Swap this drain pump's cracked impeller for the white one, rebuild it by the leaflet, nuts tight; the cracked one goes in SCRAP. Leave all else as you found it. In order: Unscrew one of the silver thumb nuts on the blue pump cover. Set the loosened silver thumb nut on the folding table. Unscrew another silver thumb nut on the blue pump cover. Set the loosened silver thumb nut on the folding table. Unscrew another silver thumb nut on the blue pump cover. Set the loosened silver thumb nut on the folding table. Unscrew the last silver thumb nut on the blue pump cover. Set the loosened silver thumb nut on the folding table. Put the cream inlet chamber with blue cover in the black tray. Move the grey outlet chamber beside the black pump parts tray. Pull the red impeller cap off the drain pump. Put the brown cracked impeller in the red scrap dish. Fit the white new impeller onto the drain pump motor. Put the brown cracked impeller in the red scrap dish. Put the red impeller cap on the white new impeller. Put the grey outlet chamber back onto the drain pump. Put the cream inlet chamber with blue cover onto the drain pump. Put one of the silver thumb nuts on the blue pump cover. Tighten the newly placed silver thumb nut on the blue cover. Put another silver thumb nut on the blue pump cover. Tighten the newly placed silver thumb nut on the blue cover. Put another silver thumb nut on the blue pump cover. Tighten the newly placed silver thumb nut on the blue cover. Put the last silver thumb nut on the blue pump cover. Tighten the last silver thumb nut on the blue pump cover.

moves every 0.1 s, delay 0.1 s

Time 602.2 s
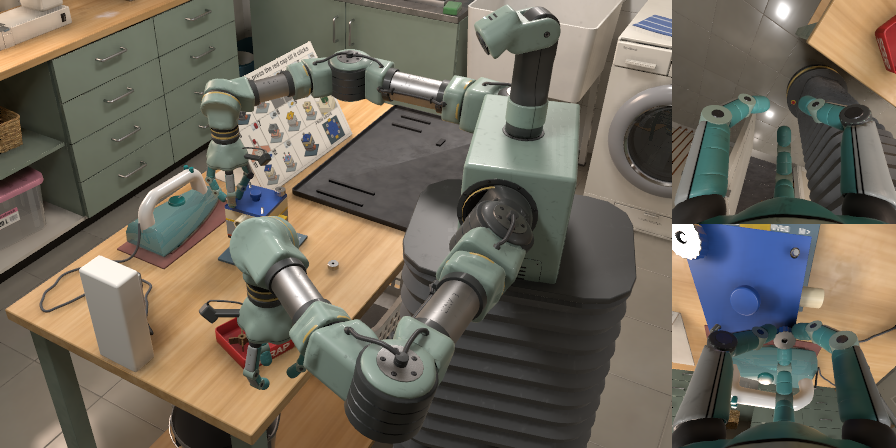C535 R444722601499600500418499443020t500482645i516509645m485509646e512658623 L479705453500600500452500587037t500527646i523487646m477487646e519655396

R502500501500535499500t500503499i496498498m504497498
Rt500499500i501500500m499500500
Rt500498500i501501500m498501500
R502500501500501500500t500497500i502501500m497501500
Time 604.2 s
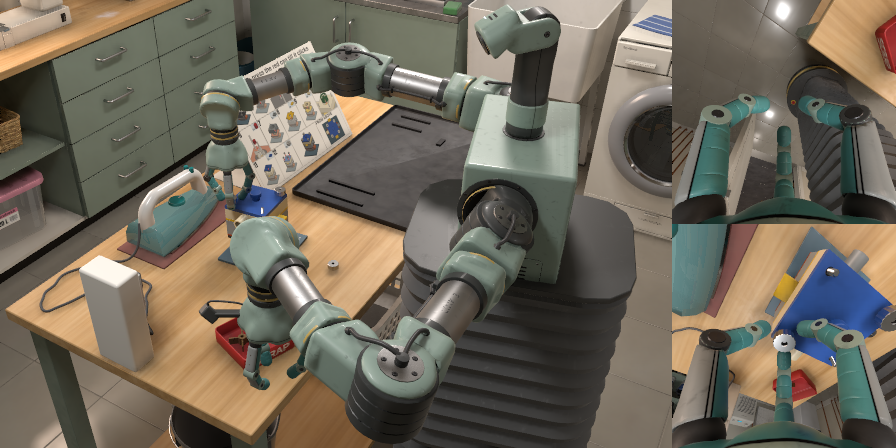C535 R444722602500600500595500469034t500475647i522513647m478513646e512654621 L479705453500600500452500587037t500527646i523487646m477487646e519655396

R502498500500418501500
R502498500500418500500
R502499500500418500500
R502499500500418500500
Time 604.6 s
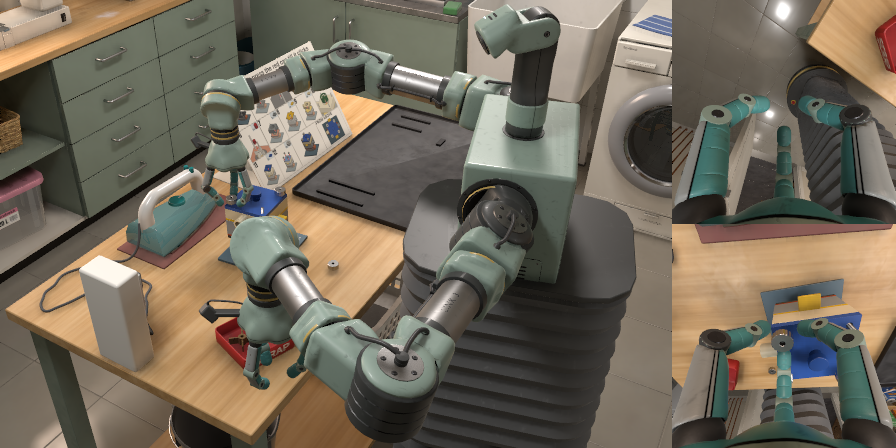C535 R444722602500600500585500552035t500475647i522513647m478513646e512652621 L479705453500600500452500587037t500527646i523487646m477487646e519655396

R502499501500418500500
R502499501500418500500
R502498501500418500500
R502499502500419500500
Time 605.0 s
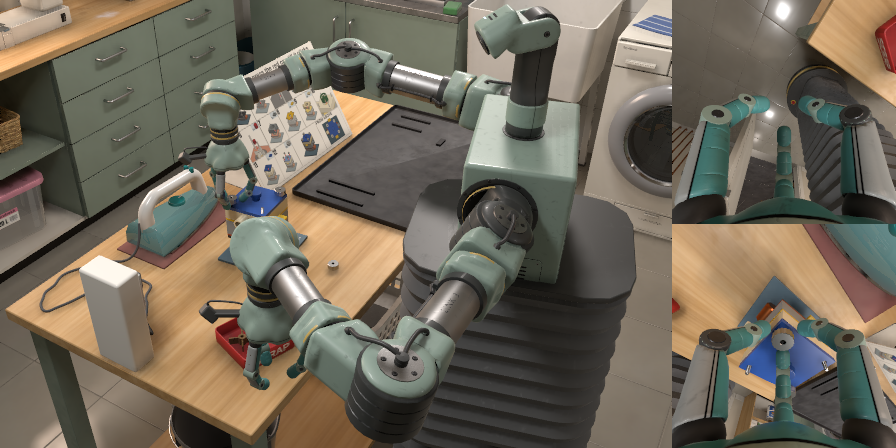C535 R444722601500600500516500599034t500475647i522513647m478511646e512651620 L479705453500600500452500587037t500527646i523487646m477487646e519655396

R502499502500419501500
R502499501500420500500t500505500i496498500m503498501
R502499500500430500500i495497500m504498500
R502499500500443500500t500506500
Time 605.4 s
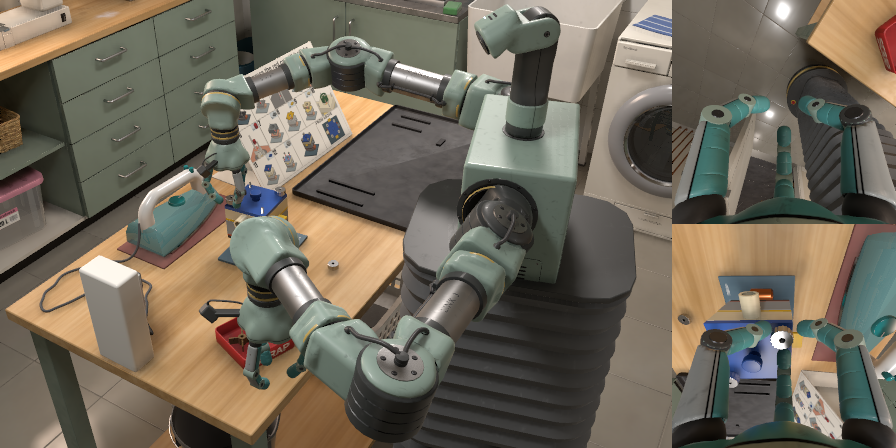C535 R444722602500600500436500577031t500477647i521512647m479512647e512650620 L479705453500600500452500587037t500527646i523487646m477487646e519655396

R502499500500463500500t500500499i495497500m505497500
R502499501t500499500i495497500m504497500
Ri497499500m504497500
Ri500500499m505497500
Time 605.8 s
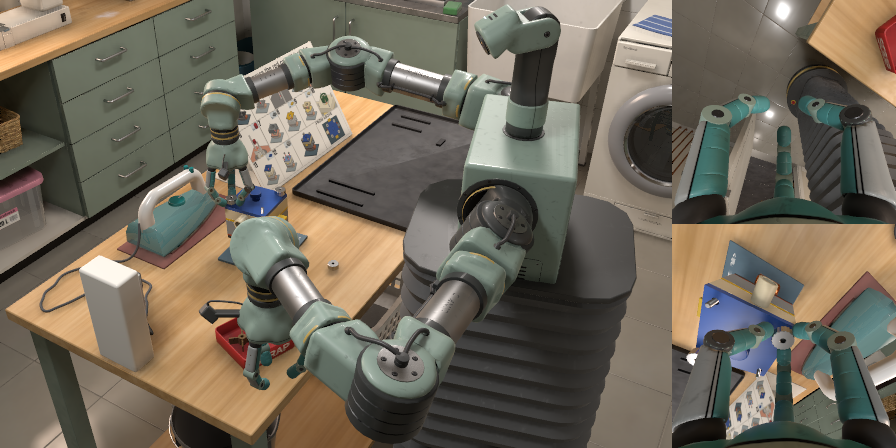C535 R444722602500600500411500545024t500478647i517510648m484509647e512650620 L479705453500600500452500587037t500527646i523487646m477487646e519655396

Rt500502499i497498498m502499499
Rt500506497i491494495m507496496
Rt500508497i488493495m509495495
Rt500509497i486492494m511494494
R503498500500502500500i486492494
R503498500500512500500m511494494
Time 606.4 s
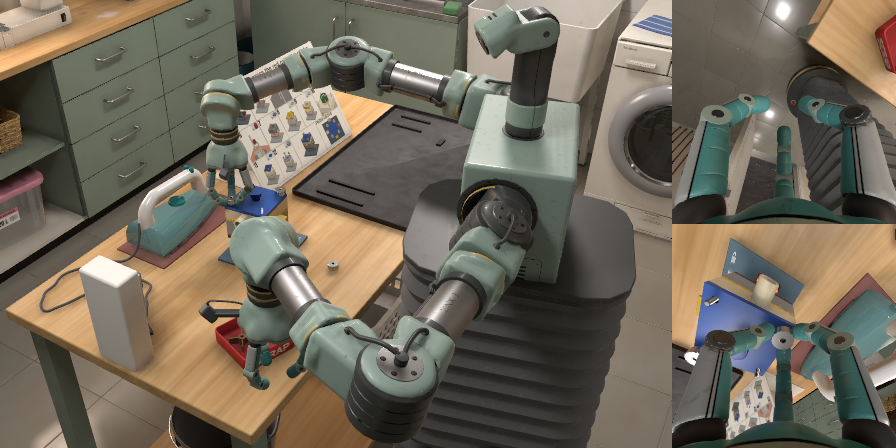C535 R444722602500600500410500544020t500480646i515510647m486508646e512650620 L479705453500600500452500587037t500527646i523487646m477487646e519655396

R503498501500526500500i487491493
R502498501499546500500t500508496i486491492m512493493
R502498500499562500500i487491493m511494494
R502498500500573500500i487492493
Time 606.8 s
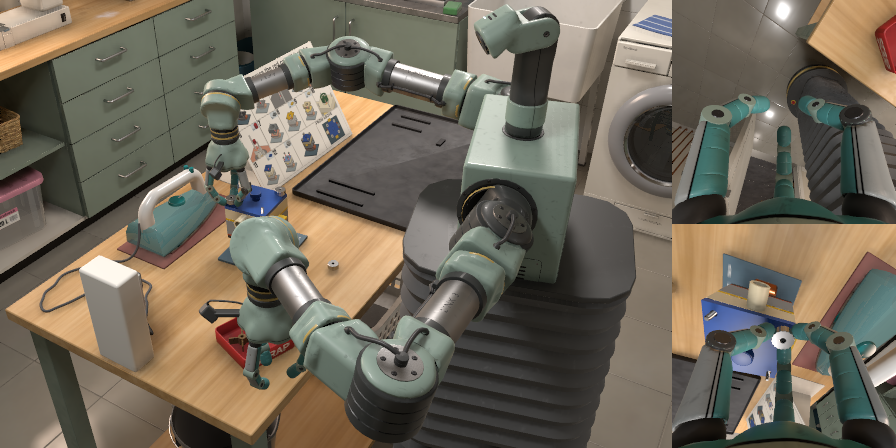C535 R444722602500600500427500568020t500480646i515509647m486508646e512650620 L479705453500600500452500587037t500527646i523487646m477487646e519655396

R502498500500579500500
R502498500500581500500t500510496i485492492m512493493
R501498500500582501500t500511495i484491491m514492492
R501498500500582500500t500512495i482490490m515491491
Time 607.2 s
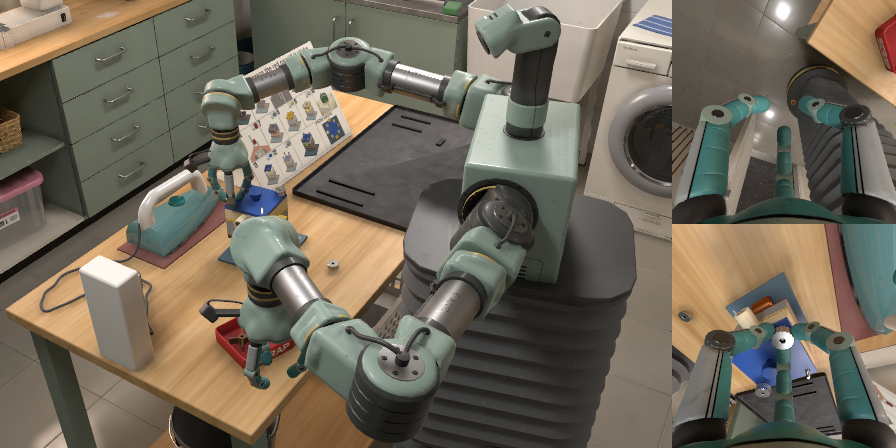C535 R445722602500600500500500600020t500480646i515509647m486507646e512651620 L479705453500600500452500587037t500527646i523487646m477487646e519655396

R500498500500582500500m516492491
R500498501500582500500i483489490
R500498501501582500500e498509497
R500498502501582501500
